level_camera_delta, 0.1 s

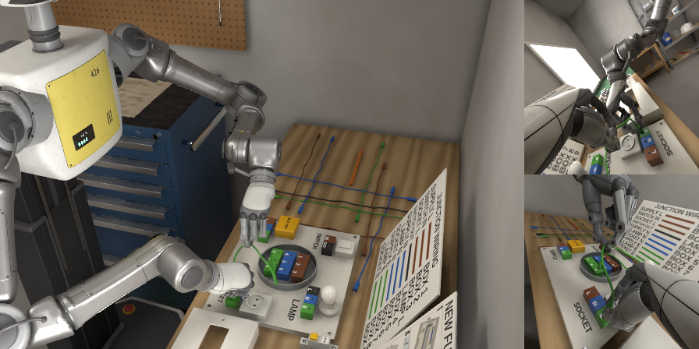R -94 917 874, -6 94 32, 96 -4 29, 0, tips 17 38 134, 17 60 135, 7 49 67, -11 47 59. L -52 828 935, -5 94 -34, 13 34 93, 0, tips 19 -46 123, 22 -58 124, 7 -49 68, -11 -47 60. Base. Camera 966, -2 56 83, 100 3 0

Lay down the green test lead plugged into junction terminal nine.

R500498500500500500500t501510497i502490497m500500501r500500500 L500500500t502484492i500515492m500500500r500500500
